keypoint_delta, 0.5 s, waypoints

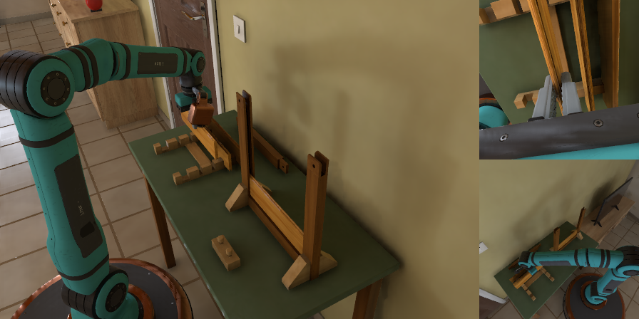R -185 750 1214, 0 100 0, 89 0 46, 9. Base. Camera 1585, -3 60 80, 100 5 0

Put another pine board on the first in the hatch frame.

R535291444508499503493500495
